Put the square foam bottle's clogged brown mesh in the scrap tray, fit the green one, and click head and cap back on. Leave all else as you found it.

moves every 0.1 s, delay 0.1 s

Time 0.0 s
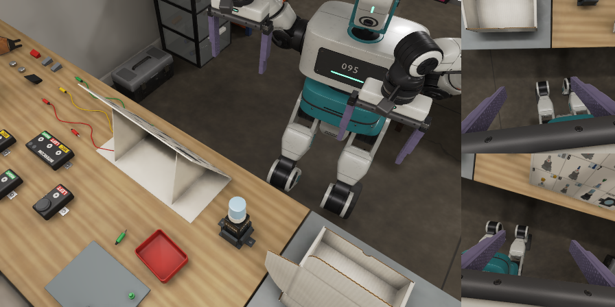C553 R504647435499600500413499549128e498606505 L580662375500600500413500549128e652609392

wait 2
R498499502499501500500
R495498504498502500500
R491498507497503500500
R488497509496504499500e498503516
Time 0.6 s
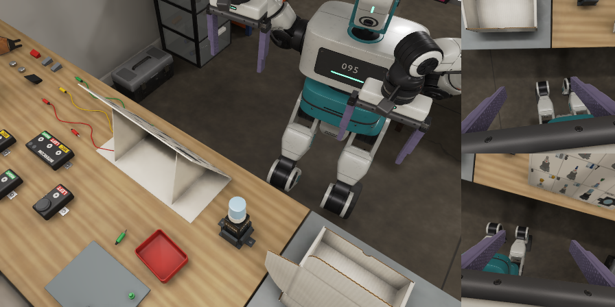C553 R502647436499600498414500551128e498606506 L580662375500600500413500549128e652609392

R485497512495506499500e498504520
R483497514494507499500e497508523
R481498516494507498500e495511526
R480499518493507497500e494514529
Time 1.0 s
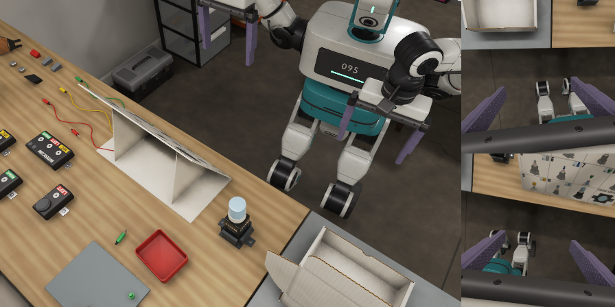C553 R495646441501600490419506558128e496609515 L580662375500600500413500549128e652609392

R480500520491508497500e494517532
R480503520491508496500e493522533
R480506519491507495500e492525531
R482510518490506494500e491530530
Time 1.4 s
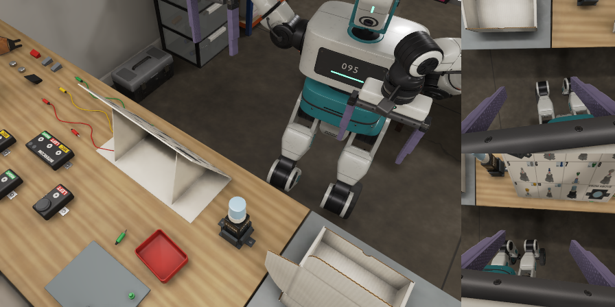C553 R486646450505597477427520566128e493617529 L580662375500600500413500549128e652609392

R484513515489505493500e490534528
R488515511489504493500e488537523
R492517505490503492500e487540518
R496519499490500492500e486542511
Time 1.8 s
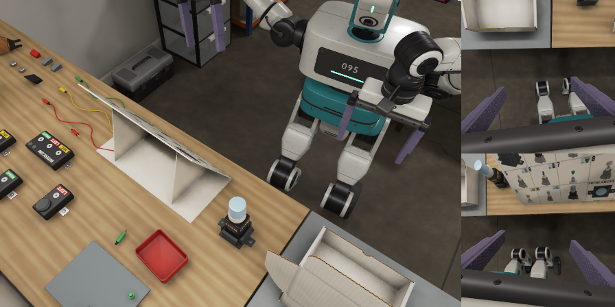C553 R480652455513591460435539566128e488632541 L580662375500600500413500549128e652609392

R501519493490497492500e485543505
R507518487490495492500e484543499
R514517482490492493500e483541491
R522515478491488494500e482539484
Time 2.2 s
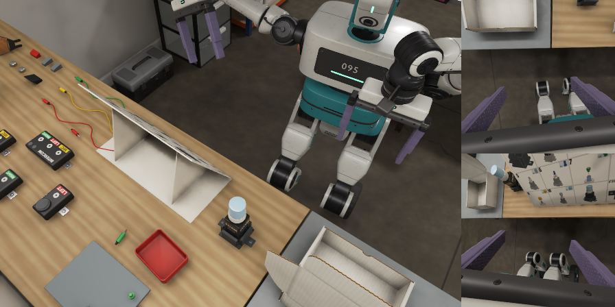C553 R481661451527580447438557555128e481651544 L580662375500600500413500549128e652609392

R529512476492485496500e482535476
R535509475492482497500e482530469 Le500500500
R540506476493479499500e483525464 Le499500500
R545502478493476502500e484517459
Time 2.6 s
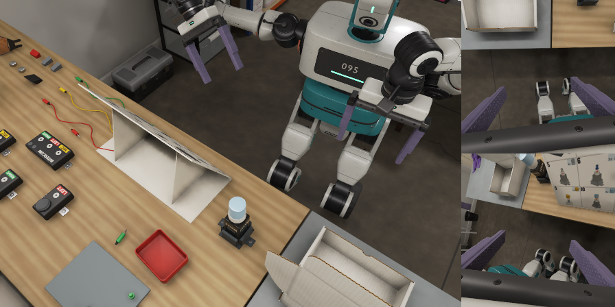C553 R495666441545572446431566531128e473667534 L580662375500600500413500549128e652609392

R548501482494475504500e487509458
R549501486494475506500e490502457
R548501490495475508500e492496456
R547501493496475509500e494492456
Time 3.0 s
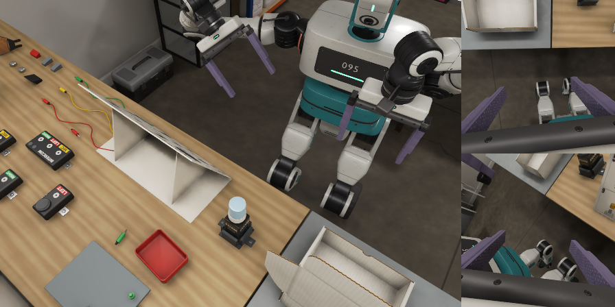C553 R516666434557571460421561497128e468672515 L580662375500600500413500549128e652608392

R545501497496476510500e497487457
R541503501497477511500e501482462 Le500499500
R537505503498479511500e503478467
R532506504498481512500e505478469
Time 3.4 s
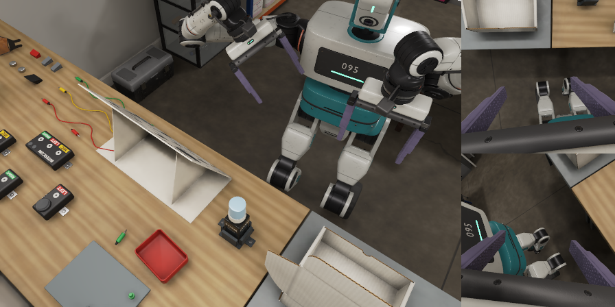C553 R535668433556580478419547465128e467666496 L580662375500600500413500549128e652609392

R528506506498483512500e507477472
R523507506499485511500e508478476
R519507506499487511500e508479480
R515507506500489510500e508480484
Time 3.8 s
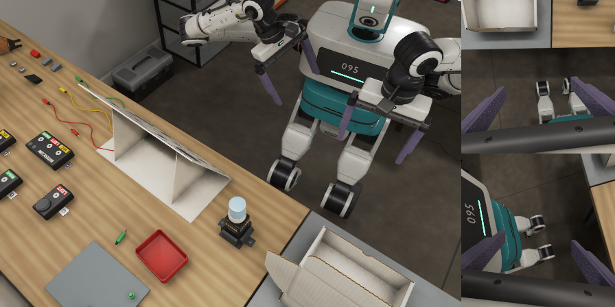C553 R547670435545589489424532444128e470656483 L580662375500600500413500549128e652609392

R511507506500491509500e508483487
R508506505500492507500e507487490
R506504504500494505500e505489494
R504503503500496504500
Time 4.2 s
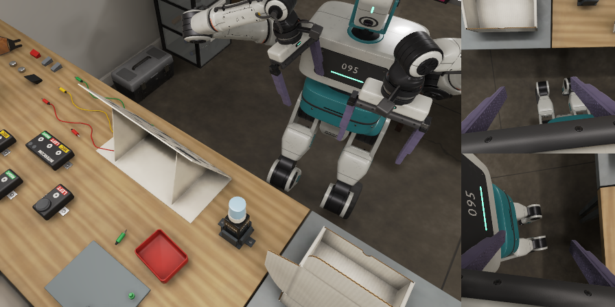C553 R551673437534594494429522434128e473648477 L580662375500600500413500549128e652609392

R502502501
R501501500500499501500
hold
hold
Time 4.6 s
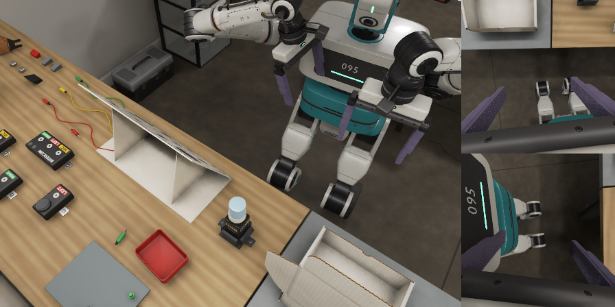C553 R552674438531595495430520431128e475646475 L580662375500600500413500549128e652609392

hold
B503500500
B513500500
B528500500
B542500500
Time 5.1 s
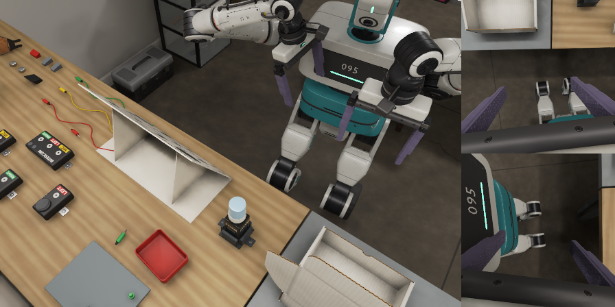C553 R551674437531595495430519431128e474646473 L579662374500600500413500549128e651609390

B552500501
B556500501
B554500500
B548500500
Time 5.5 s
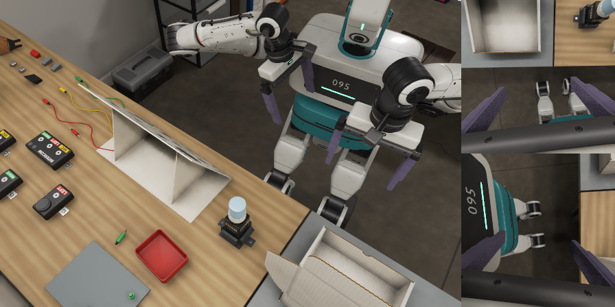C553 R541674418531595495430520431128e463646454 L569662355500600500413500549128e641609372

B537500500
B522500500
hold
hold
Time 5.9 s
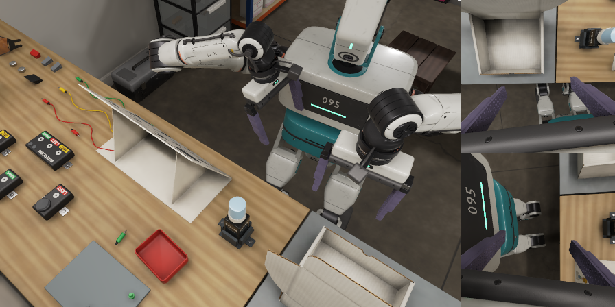C553 R532674402532595496430520431128e455646440 L560662339500600500413500549128e632609357

hold
hold
hold
hold
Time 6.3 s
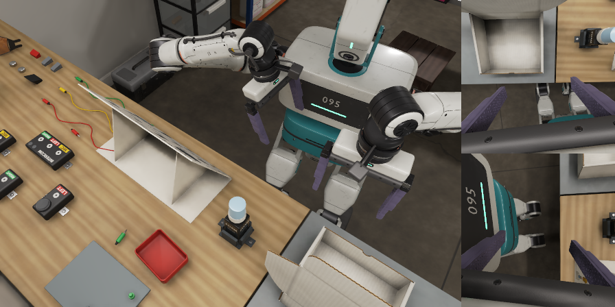C553 R533674403531595495430520431128e455646440 L561662340500600500413500549128e633609358

R496501493500500501460 L494506502498503503470
R491502484500500503460 L488514503496507506500
R486502473501500505460 L483520504494510509500
R481503465501499506500 L480522504493511511500
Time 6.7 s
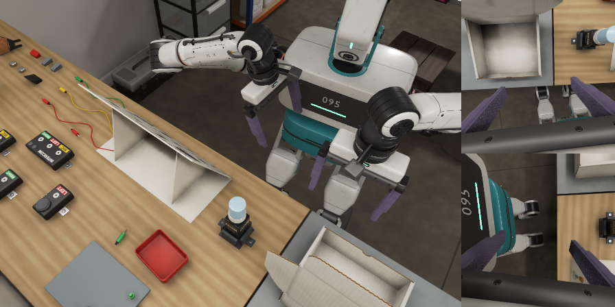C553 R531674400530595495430518431128e456646438 L558665341496600497415498553127e634610357

R478504459501499507460e510492484 L479522504493512511500
R476504457501500508478e512481490 L479522505493512511500
R476503456500500508500e514479490 L479523506492512511500
R476503456500499508500e517481486 L479523506492512511500
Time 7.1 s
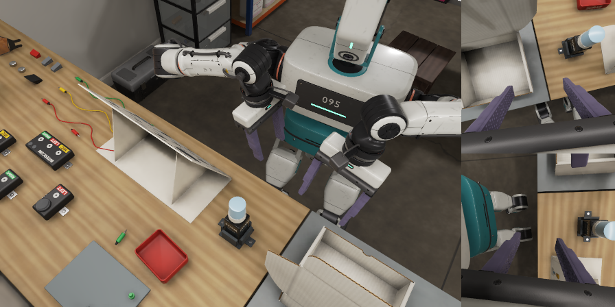C553 R522676383520598498429514431070e460642431 L549675343479597488427492568098e639612354

R475504455500499509500e519483483 L478522505493512512500
R476504455499500509500e521484482 L479522505493512512500
R477503458499500508500e522486482 L479522506493512511500e503506495
R479502463499499507500e521491481 L479522507493512511500
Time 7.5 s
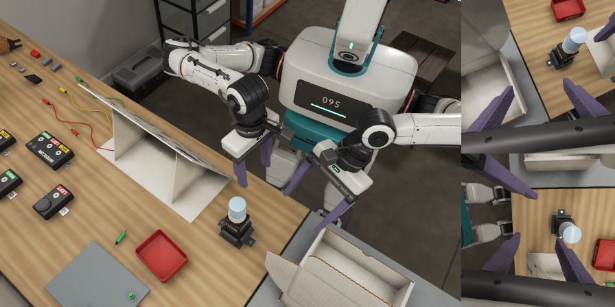C553 R512677364508600500429506430070e469635424 L540685345460590483442490581098e641616351

R484501471500499505500e517497484 L479522507493512511500
R489501480499500504500 L479521506493512511500
R494501490 L478521507492512512500
L479521508492512512500
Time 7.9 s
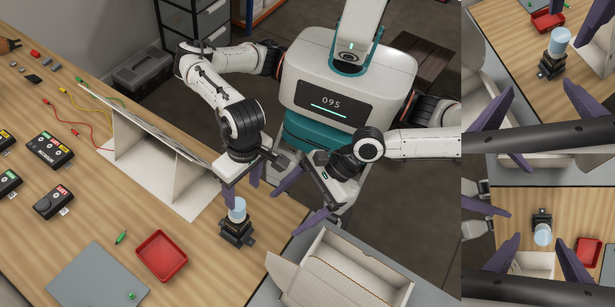C553 R505678351501600501429501430070e476633417 L530694348443580482460491591098e640619349

L480521508493512511500
R500500500500500500500 L481520507493511510500
L483517507494510509500
L486511505495508508500
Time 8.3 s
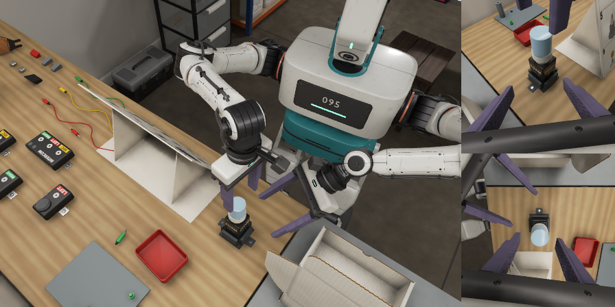C553 R504678351500600500429500430070e477633417 L521704351428568486478497597098e636627342

L493506502497504505500
hold
hold
hold
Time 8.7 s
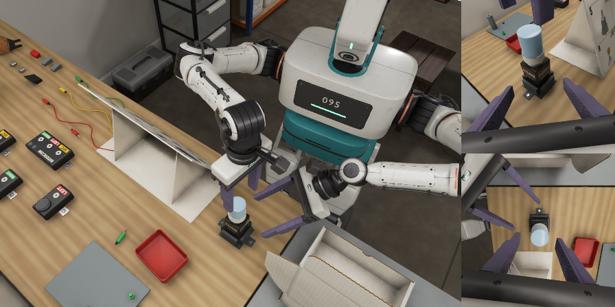C553 R504678351500600500429500430070e477633417 L518707353422561488485500599098e635635338

R497506500500500500488 L492502498
R495512500 L484505497
R495519500 L477507497
R498523500 L475506497
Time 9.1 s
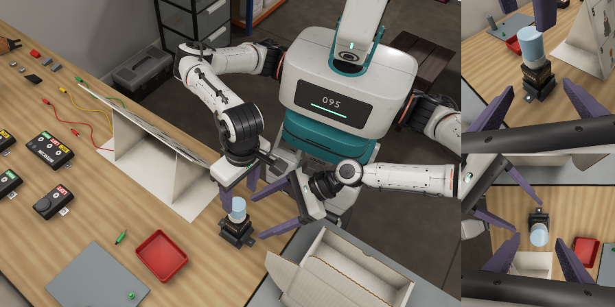C553 R503681351500600500429500430069e475634417 L514708352422562488485500599098e632636337

R499523500 L474507497
R499521499 L475507497
R500516500 L478506497
R501511500 L483504497
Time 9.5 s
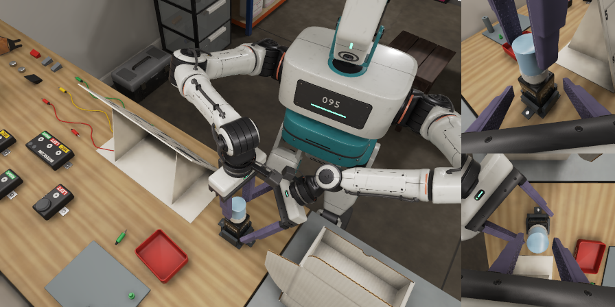C553 R502691351500600500429500430058e472639417 L503711351422562488485500599098e620639336

R500505500 L491502499
R500502500
Re501496501 L500500500
R500500500500500500460 L500500500500500500460
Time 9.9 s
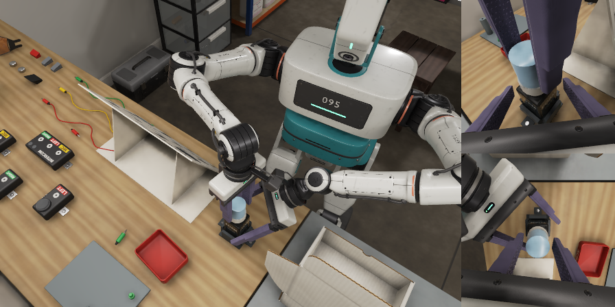C553 R502694351500600500429500430058e471641417 L499713350422562488485500599098e616640337

R500499500500500500460 L500500500500500500460
R500499500500500500460 L500500500500500500460
L500500500500500500460
R500500500500500500460 L500500500500500500460
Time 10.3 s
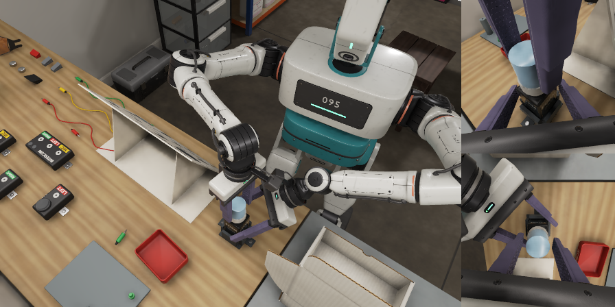C553 R502694351500600500429500430057e472640418 L498713350422562488485500599070e616640337

R500500500500500500460 L500500500500500500490
L500500500500500500490
L500500500500500500490
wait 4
R500495500 L500502500
R500490500 L500504500
R500486500 L501505500
